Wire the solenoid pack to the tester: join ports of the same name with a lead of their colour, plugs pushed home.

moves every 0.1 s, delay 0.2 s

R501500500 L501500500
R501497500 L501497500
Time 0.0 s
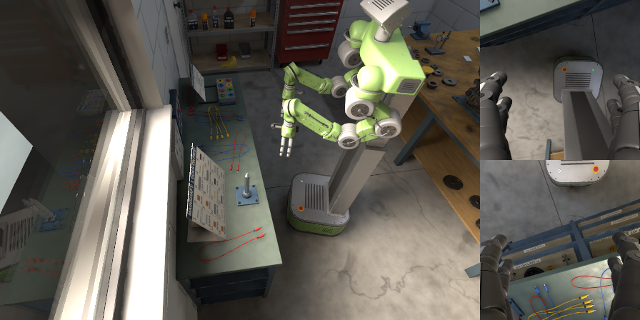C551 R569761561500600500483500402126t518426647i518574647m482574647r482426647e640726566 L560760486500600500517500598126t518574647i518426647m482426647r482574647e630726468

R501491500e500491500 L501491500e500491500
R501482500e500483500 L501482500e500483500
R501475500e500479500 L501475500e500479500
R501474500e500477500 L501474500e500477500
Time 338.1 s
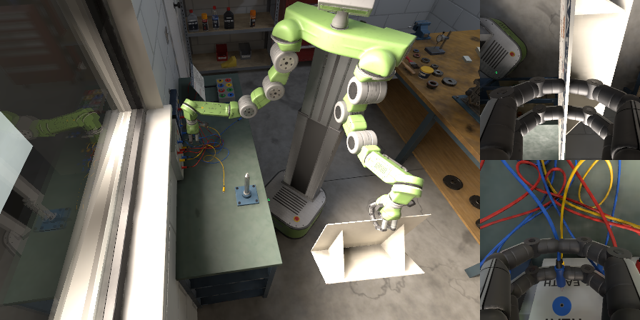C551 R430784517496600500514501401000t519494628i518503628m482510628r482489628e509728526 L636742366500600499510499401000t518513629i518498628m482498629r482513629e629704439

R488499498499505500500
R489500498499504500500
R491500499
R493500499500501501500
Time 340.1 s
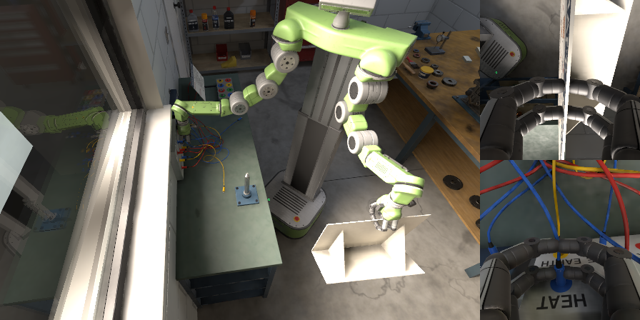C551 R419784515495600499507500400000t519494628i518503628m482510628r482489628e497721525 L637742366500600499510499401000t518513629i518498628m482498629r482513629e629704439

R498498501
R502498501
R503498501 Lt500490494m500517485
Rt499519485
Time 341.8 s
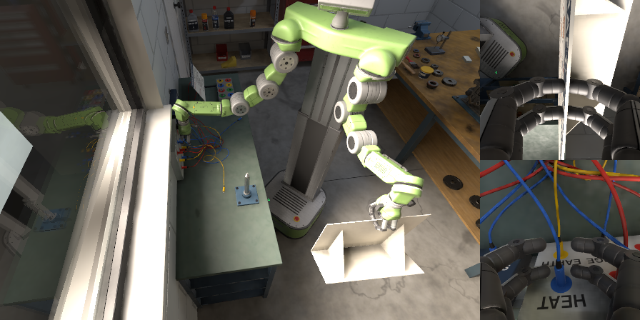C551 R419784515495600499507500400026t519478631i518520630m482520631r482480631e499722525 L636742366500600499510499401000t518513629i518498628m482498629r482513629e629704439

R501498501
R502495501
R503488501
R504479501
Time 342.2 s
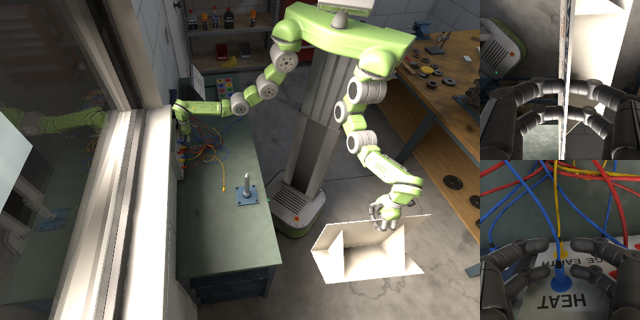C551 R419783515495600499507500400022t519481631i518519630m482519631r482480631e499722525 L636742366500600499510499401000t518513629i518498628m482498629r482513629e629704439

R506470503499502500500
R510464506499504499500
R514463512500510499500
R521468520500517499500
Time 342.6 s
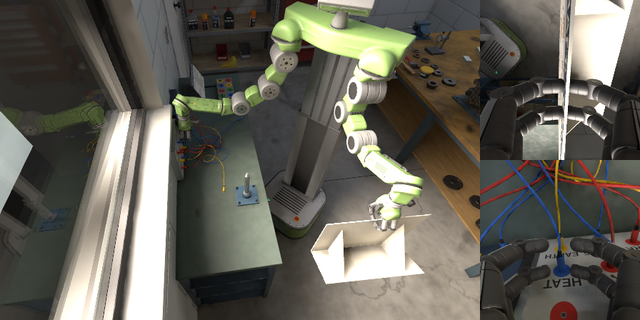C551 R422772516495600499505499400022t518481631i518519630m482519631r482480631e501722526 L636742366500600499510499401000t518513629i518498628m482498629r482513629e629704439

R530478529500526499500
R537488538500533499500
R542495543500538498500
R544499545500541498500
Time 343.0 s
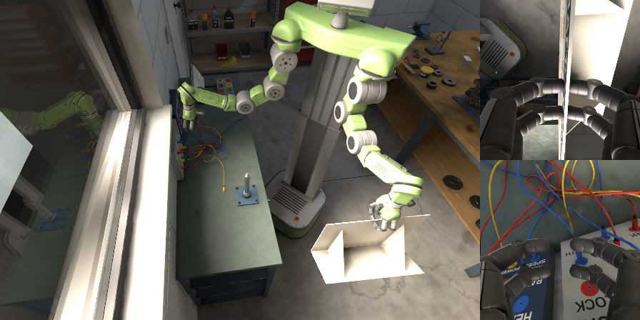C551 R433763527495600500472499404022t518481631i518519630m482519631r482480630e509724530 L636742366500600499510499401000t518513629i518498628m482498629r482513629e629704439

R545500546500542498500
R546501546500542498500
R546501546499542498500
R546501547499542498500
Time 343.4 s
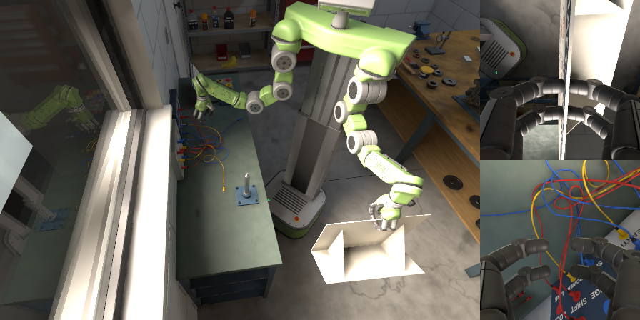C551 R453762547497600502419499441022t518481631i518519630m482519631r482480630e524728535 L636742366500600499510499401000t518513629i518498628m482498629r482513629e629704439

R546501547500542499500
R546501547500542499500
R546501547499542499500
R546501547499541499500
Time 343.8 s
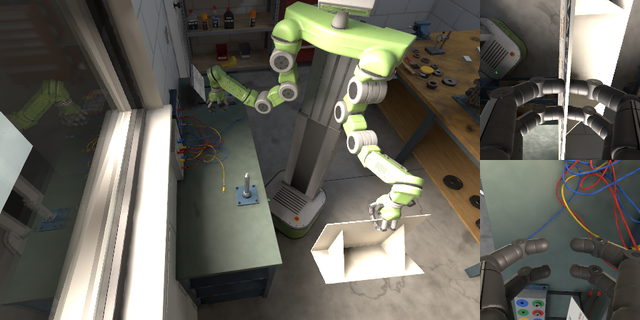C551 R469762563498600502401498488022t518481631i518519630m482519631r482480630e536729537 L636742366500600499510499401000t518513629i518498628m482498629r482513629e629704439

R545502546499541499500
R544503544500540499500
R539510539500535499500
R532521533500529499500
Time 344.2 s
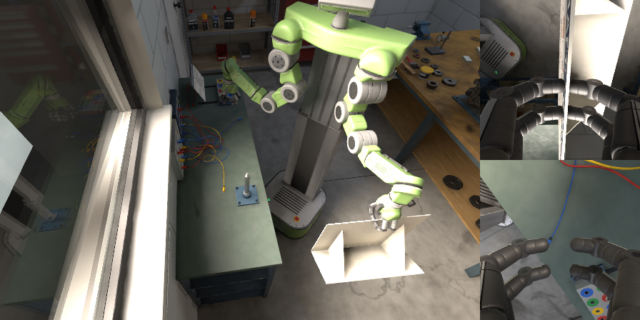C551 R487763581499600500410499544022t518481631i518519630m482519631r482480630e543729537 L637742366500600499510499401000t518513629i518498628m482498629r482513629e629704439

R523534524500521499500
R514544515500513499500
R506548508500506499500
R502545504
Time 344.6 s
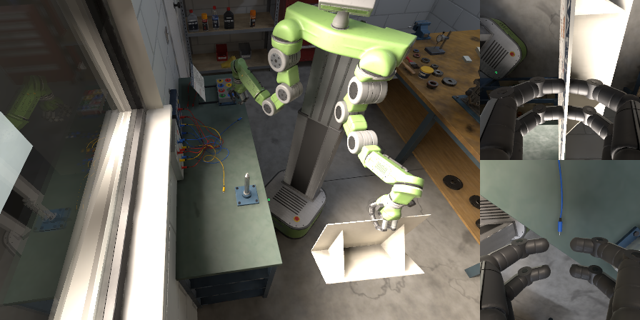C551 R497775591499600500428500570022t518481631i518519630m482519631r482480630e545737537 L637742366500600499510499401000t518513629i518498628m482498629r482513629e629704439

R501536501
R501525500
R501513500
R501505500
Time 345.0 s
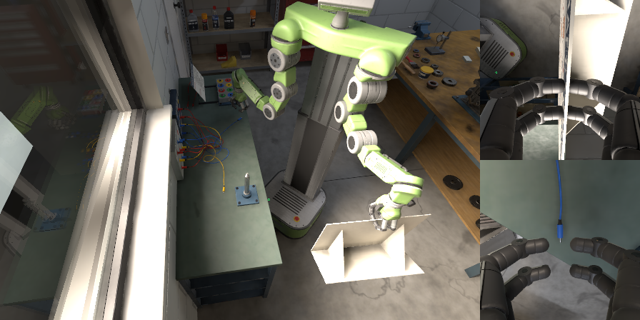C551 R497790592500600500430500571022t518481631i518519630m482519631r482480630e547741535 L636742366500600499510499401000t518513629i518498628m482498629r482513629e629704439

Re503487496
hold
hold
R499504500
R497509498
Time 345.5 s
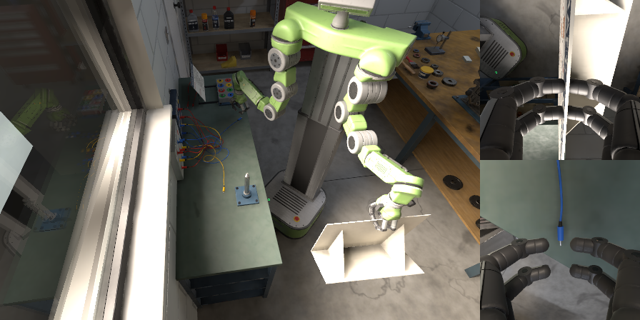C551 R498791592500600500429500571022t518481631i518519630m482519631r482480630e547741535 L636742366500600499510499401000t518513629i518498628m482498629r482513629e629704439

R494519495500501500500
R491528493
R490533492
R492532493
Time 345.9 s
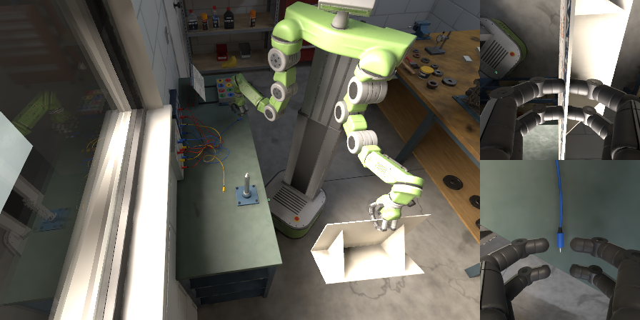C551 R495801589500600500430500571022t518481631i518519630m482519631r482480630e547742534 L637742366500600499510499401000t518513629i518498628m482498629r482513629e629704439

R495526496
R498520499
R500515501
R501511500
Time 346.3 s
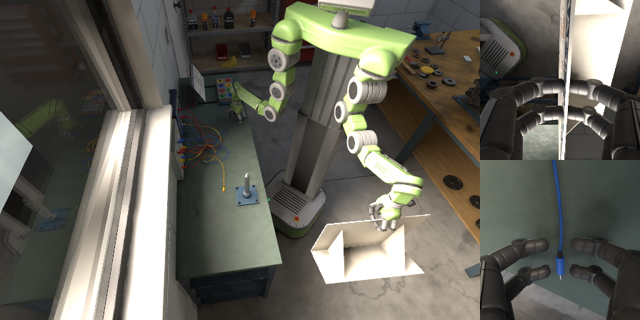C551 R493810588500600500430500572022t518481631i518519630m482519631r482480630e547743534 L636742366500600499510499401000t518513629i518498628m482498629r482513629e629704439

R501507500
R500504501
R501503501
hold
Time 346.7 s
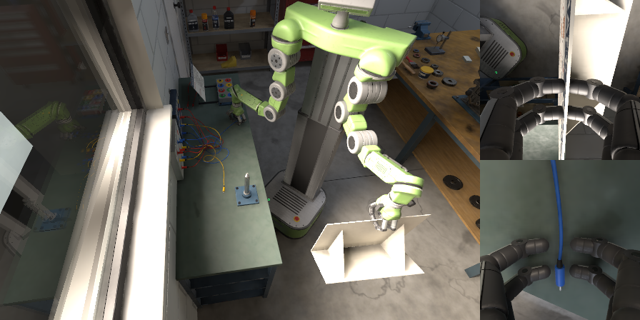C551 R493813588500600500430500571022t518481630i518519630m482519630r482480630e547743534 L637742366500600499510499401000t518513629i518498628m482498629r482513629e629704439

hold
Rt500502500i500497500m500497500r500503500
R501503501500500500500t500504500i500495500m500495500r500504500
Rr500504500
Rt500503501i500496501m500496501r500504501
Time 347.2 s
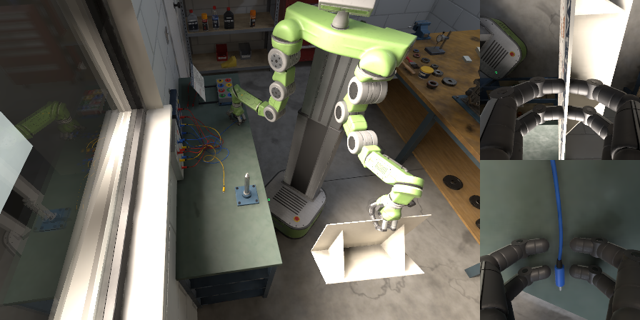C551 R493813588500600500430500571019t518482630i518517630m482517630r482482630e547743534 L637742366500600499510499401000t518513629i518498628m482498629r482513629e629704439

Rt500502501i500496501m500496501r500504501
Rt500503501i500496501m500496501r500504501
Rt500503500i500495500m500495500r500502500
Rt500504500i500495500m500501500r500499500
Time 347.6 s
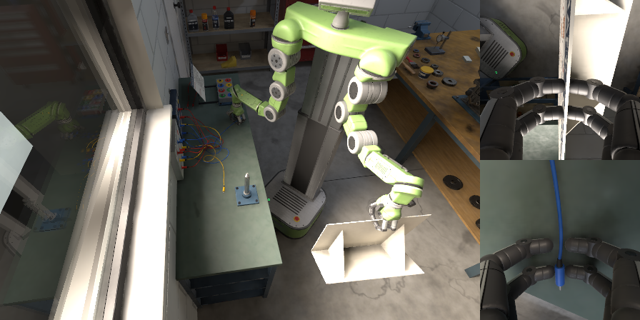C551 R493813588499600501430499571010t518486630i518512631m482513631r482486630e547743534 L637742366500600499510499401000t518513629i518498628m482498629r482513629e629704439

Rt500504500i500495500m500501500
Rt500504500i500495500
Rt500503500i500495500
R501503499t500504500i500495500
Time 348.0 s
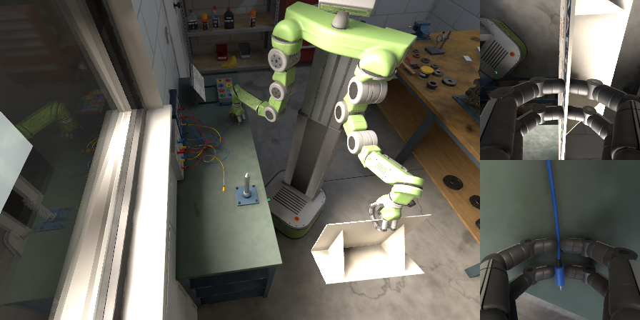C551 R493813588499600501430499571001t519491630i518507630m482512630r482486630e547743534 L637742366500600499510499401000t518513629i518498628m482498629r482513629e629704439

Rt500499500i500499500m500499500
Rt500509494i500486490m500485491r500514492
Rt500517487i500475479m500474481r500526482
Rt500521483i500469471m500470474r500531475
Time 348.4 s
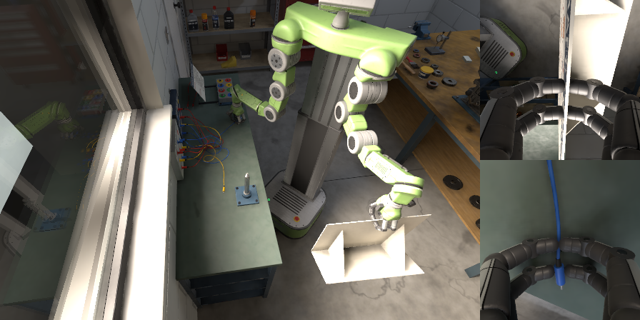C551 R493813588499600501430499572000t519491631i518507631m482512630r482486630e547743534 L637742366500600499510499401000t518513629i518498628m482498629r482513629e629704439

Ri500470473m500471476r500530476
hold
Rt500520484r500529477
hold
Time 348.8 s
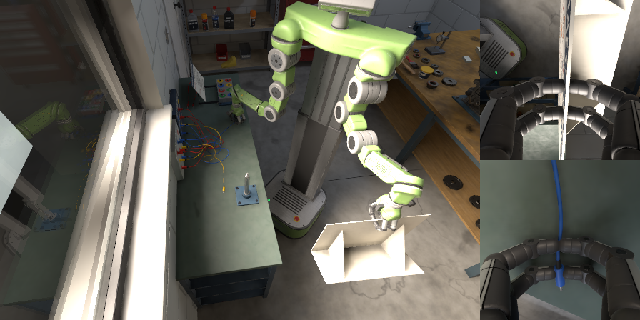C551 R493813588499600500430499571000t519493629i518506629m482509628r482488628e547743534 L637742366500600499510499401000t518513629i518498628m482498629r482513629e629704439

Ri500469473
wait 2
R501500501
R501496501
R500489500
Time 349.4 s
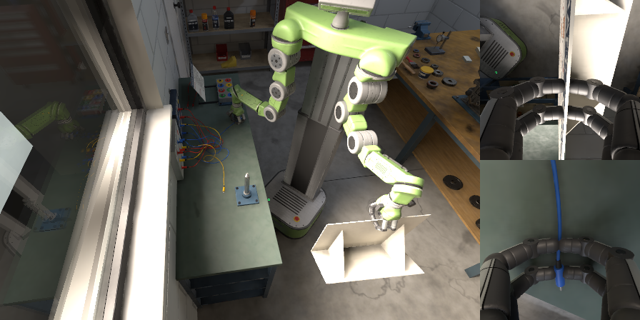C551 R493813588499600500430499571000t519493629i518506629m482509628r482488628e547743534 L637742366500600499510499401000t518513629i518498628m482498629r482513629e629704439

R499480500i500469472
R496472498500495500500t499521483r500530477
R491467495500489500500
R483466490500481499500m500471476
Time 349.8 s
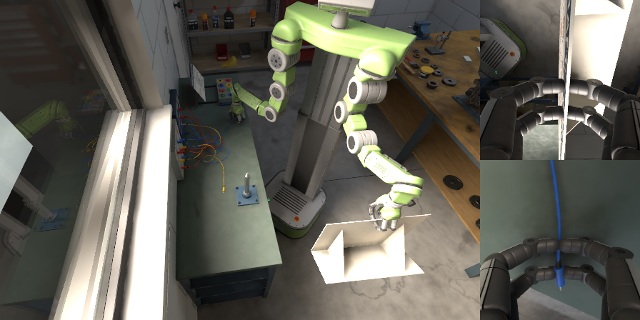C551 R493808587500600500430499571000t519493630i518506630m482509628r482488628e548743533 L636742366500600499510499401000t518513629i518498628m482498629r482513629e629704439

R475468486500473499500
R468472482500465499500t501520484
R463476479500459500500
R461478477500457500500
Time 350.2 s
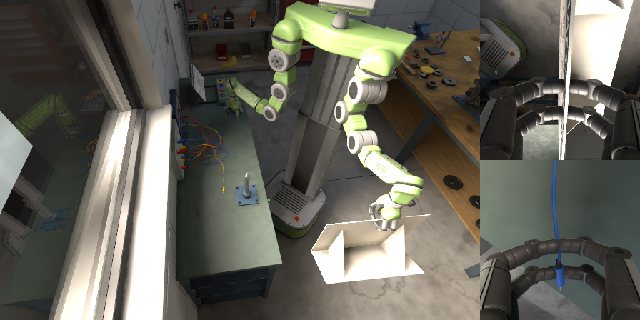C551 R483793581500600501408500540000t518494629i518504630m482509629r482489628e544741536 L637742366500600499510499401000t518513629i518498628m482498629r482513629e629704439

R461478476500456500500m500470476
R461478476500456500500
R461478477500456500500
R462478477500456500500
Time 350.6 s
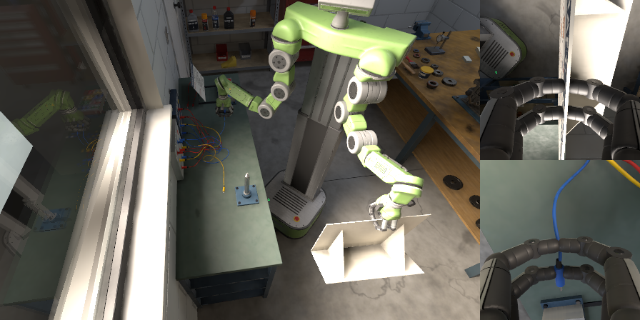C551 R469785573500600502401500487000t518494630i518504630m482509629r482489628e535739538 L636742366500600499510499401000t518513629i518498628m482498629r482513629e629704439

R462477477500456501500
R462478477500456501500
R462478478500455501500
R462478477500456501500t500520483
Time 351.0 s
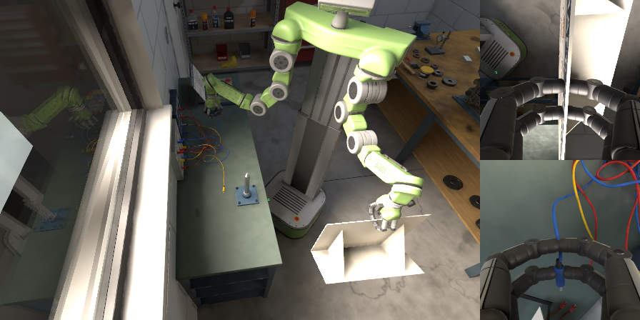C551 R453776563498600502427500431000t518494630i518504630m482509629r482489628e523733539 L636742366500600499510499401000t518513629i518498628m482498629r482513629e629704439

R462478477500457501500i500470471
R465483480500461501500
R469489483500467501500
R476497488500476501500
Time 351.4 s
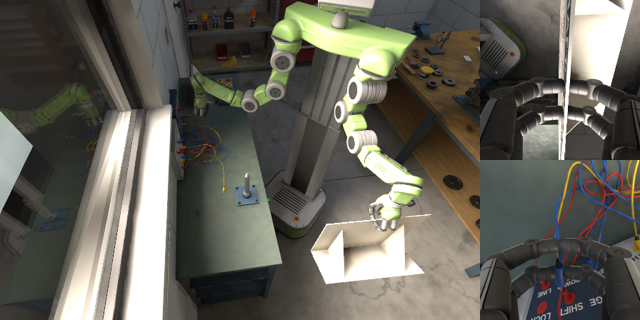C551 R436767553497600501481501402000t518494630i518504630m482509629r482489628e510726539 L636742366500600499510499401000t518513629i518498628m482498629r482513629e629704439

R482503492499484501500
R489506496499491501500
R495506499
R499505500
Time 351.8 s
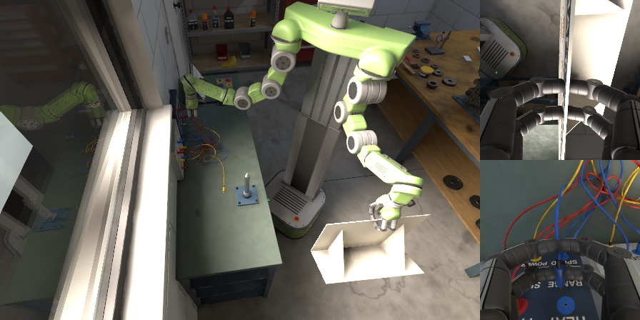C551 R427767548496600500513500401000t518494630i518504630m482509629r482489628e503723538 L636742366500600499510499401000t518513629i518498628m482498629r482513629e629704439

hold
hold
R501499501500500501500
R500499501
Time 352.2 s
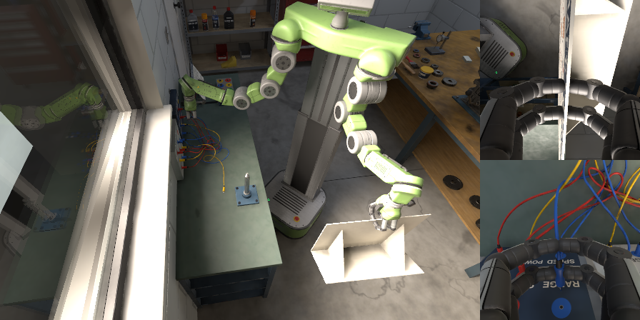C551 R426769548496600499514500401000t518494630i518504630m482509629r482489628e503723538 L636742366500600499510499401000t518513629i518498628m482498629r482513629e629704439

R497498500500501500500
R492498499500502500500
R489498498500503501500
R489498498500503501500
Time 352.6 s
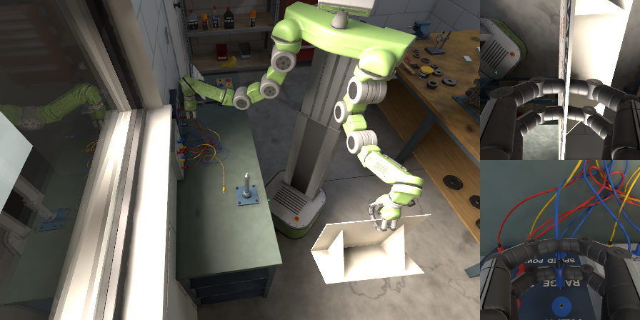C551 R425768547495600500513500401000t518494630i518504630m482509629r482489628e501722538 L636742366500600499510499401000t518513629i518498628m482498629r482513629e629704439

R491497498
R493498499
R494499500
R495499500
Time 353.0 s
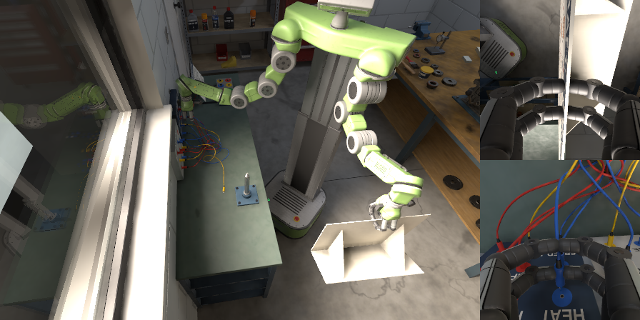C551 R420768546495600500510500401000t518494630i518504630m482509629r482489628e498721538 L636742366500600499510499401000t518513629i518498628m482498629r482513629e629704439

R495498500
R495497500
R495497500
R494497500
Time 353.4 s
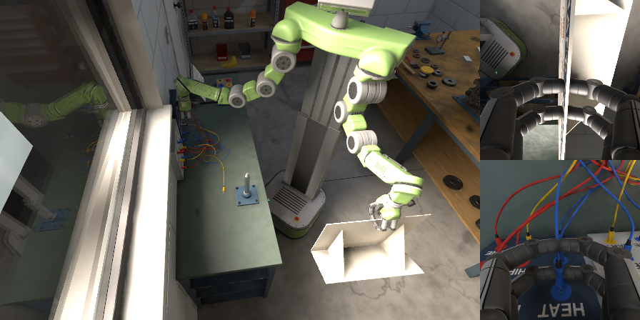C551 R417768546495600500510500401000t518494630i518504630m482509629r482489628e496719538 L636742366500600499510499401000t518513629i518498628m482498629r482513629e629704439

R494497500
R493497500
R493498499m500470475
R492498499
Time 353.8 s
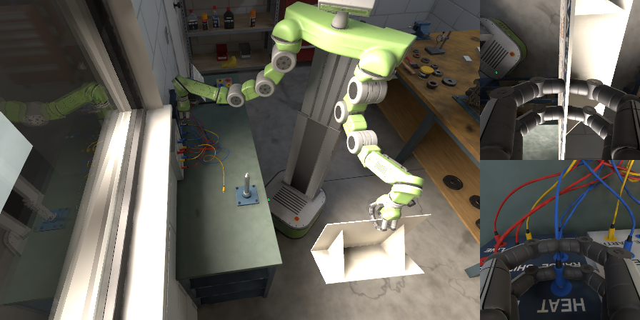C551 R416767546495600500510500401000t518494630i518504630m482509629r482489629e494718538 L637742366500600499510499401000t518513629i518498628m482498629r482513629e629704439

R490497499
R488497500
R489497500
Rr500530476
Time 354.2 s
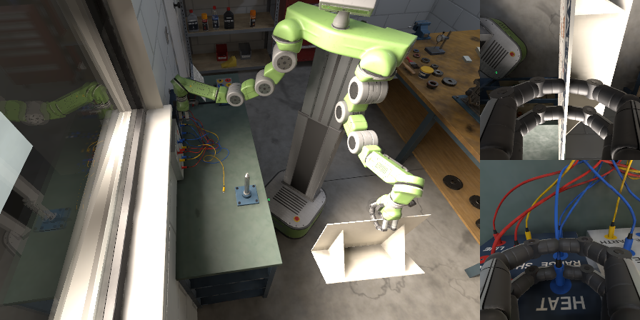C551 R414767546495600500510500400000t518494630i518504630m482509629r482488629e492716538 L637742366500600499510499401000t518513629i518498628m482498629r482513629e629704439

hold
R493497500
R497497501
R502497501
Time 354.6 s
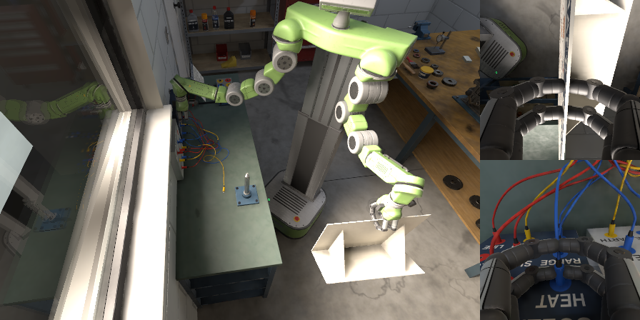C551 R414768545495600500510500400000t518494630i518504630m482509629r482489629e492717538 L637742366500600499510499401000t518513629i518498628m482498629r482513629e629704439

R502498501
hold
hold
hold
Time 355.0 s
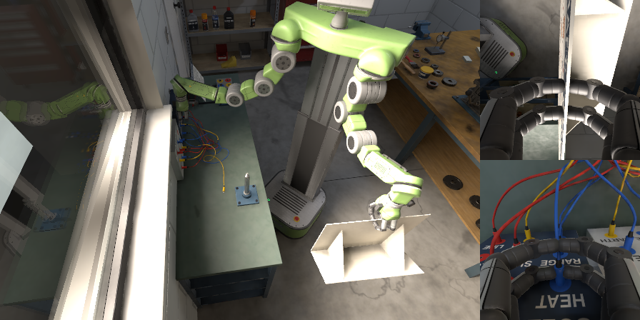C551 R414768546495600500510500401000t518494630i518504630m482509629r482489629e493717538 L636742366500600499510499401000t518513629i518498628m482498628r482513629e629704439

Ri500470472
Rt500515488i500477480m500476482r500524483
Rt500501496i500495493m500493494r500508495
Rt500489501i500512500m500507500r500495501
Rt501487501i500515501m500510501r500492502
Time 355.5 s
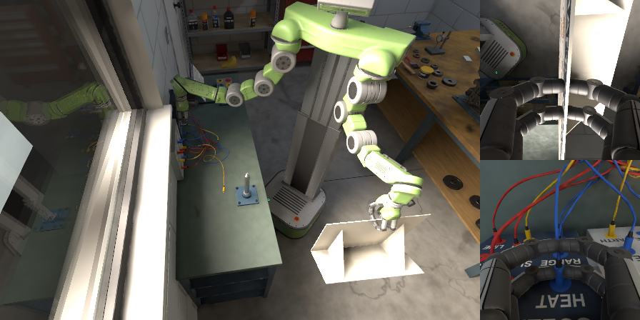C551 R414767546495600500510500401000t518493630i518505630m482510630r482488629e493717538 L636742366500600499510499401000t518513629i518498628m482498629r482513629e629704439

Rt501488502i500516502m500510501r500492502
Rt500495501i500507501m500506501r500495501
Rt499500500m500501500r500499500
Rt500501500i500499500m500499500
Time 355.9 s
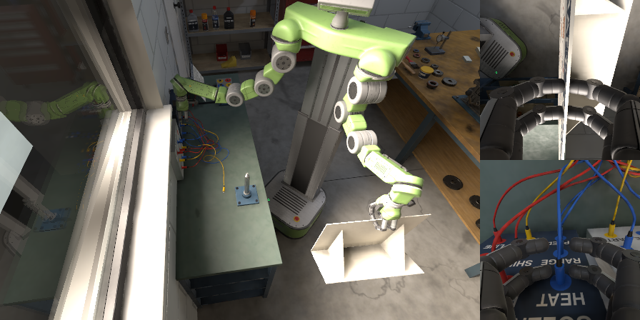C551 R414767546494600500510500401025t519479631i518521631m482520630r482480631e493717538 L636742366500600499510499401000t518513629i518498628m482498629r482513629e629704439

Rt500501500
hold
R502497501
R503494501
R507488498499500502500
R511484495499500504500
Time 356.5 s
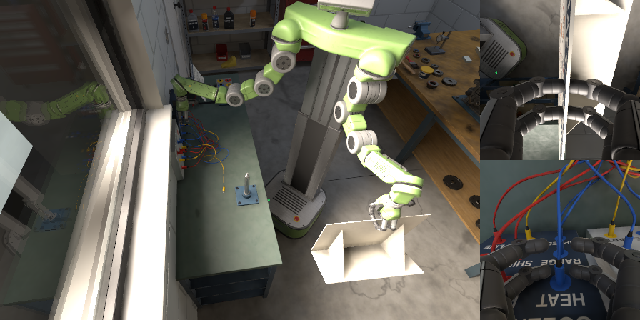C551 R415767546494600500510500401023t518481631i518520631m482519630r482481631e494717538 L636742366500600499510499401000t518513629i518498628m482498629r482513629e629704439

R517478488499500508500
R522475481499500512500
R529477472499499514500
R534481464498499514500
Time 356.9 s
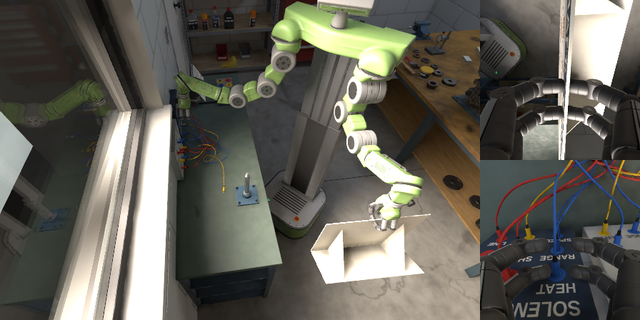C551 R419759542486599499510500401023t518481631i518520631m482519630r482481631e503723536 L636742366500600499510499401000t518513629i518498628m482498629r482513629e629704439

R537488459498499511500 Lm500516486
R537494457498499508500
R537499456499498506500
R537502455499498504500
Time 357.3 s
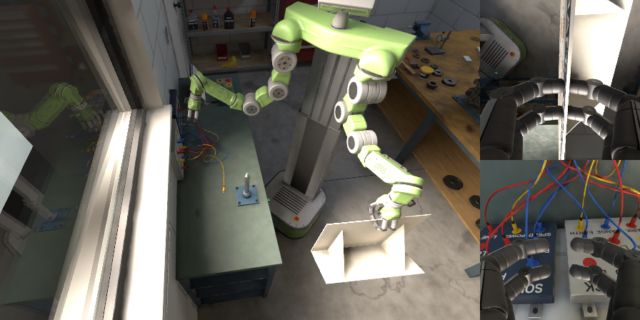C551 R432752527468595497511500401023t518481631i518520631m482519630r482481631e521731530 L637742366500600499510499401000t518513629i518498628m482498629r482513629e629704439

R536507457499499500500
R534511460500499496500
R529515465500499493500
R523516471500499491500
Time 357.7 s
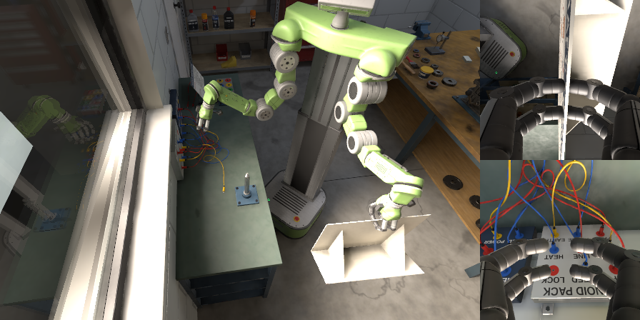C551 R447754509464593496513500401023t518481631i518520631m482519630r482481631e534735527 L637742366500600499510499401000t518513629i518498628m482498629r482513629e629704439

R516514480500499491500
R510510488500499494500
R505505495500500497500
hold
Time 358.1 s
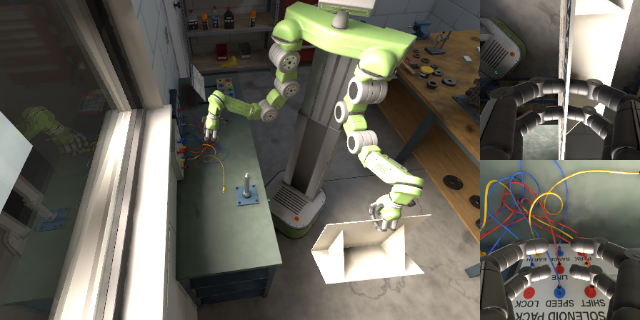C551 R456760498475597497514500401023t518481631i518520631m482519630r482481631e535735525 L637742366500600499510499401000t518513629i518498628m482498629r482513629e629704439

hold
hold
hold
hold
R499500502
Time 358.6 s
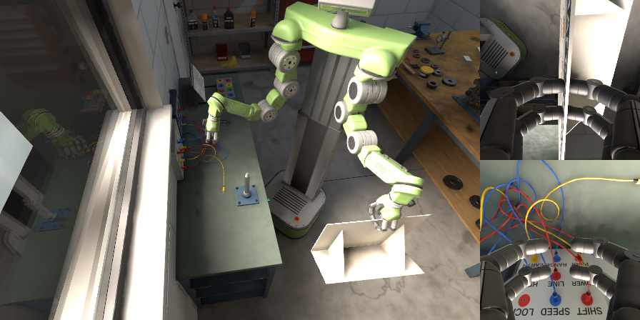C551 R457761497476597497514500401023t518481631i518520631m482519630r482481631e535735525 L637742366500600499510499401000t518513629i518498628m482498629r482513629e629704439

hold
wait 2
B499499500
B495494500
R500500501 B488487500
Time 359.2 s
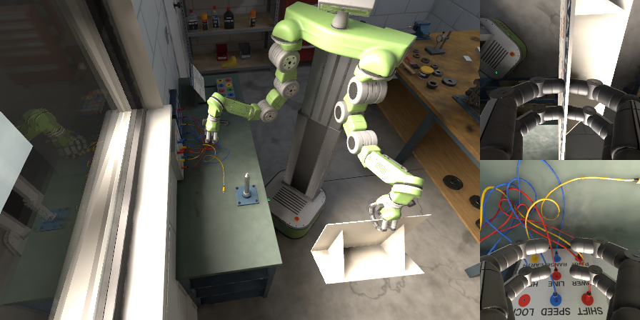C551 R456761497476597497514500401023t518481631i518520631m482519630r482481631e535735525 L637742366500600499510499401000t518513629i518498628m482498629r482513629e629704439

B481479500
B475472500
B469465499
B464460499
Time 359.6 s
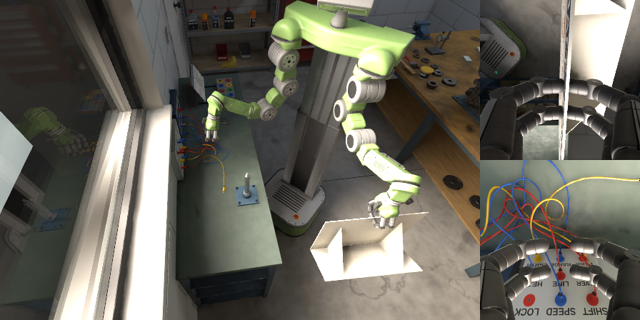C551 R455761504476597497514501401023t518481631i518520631m482519630r482481631e534735536 L636743373500600500510500401000t518513629i518498628m482498629r482513629e627704450

R500500502 B460456500
B457452500
B454448500
B452446499
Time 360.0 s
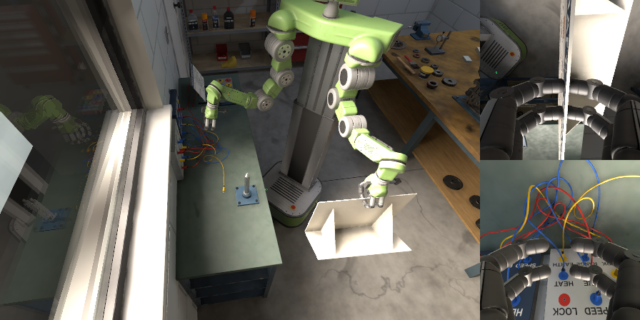C551 R452761528476597497514500401023t518481631i518520631m482519630r482481631e530735559 L632742397500600499510499401000t518513629i518498628m482498629r482513629e624704473

B451446500
B451446499
B453447500
B455449500
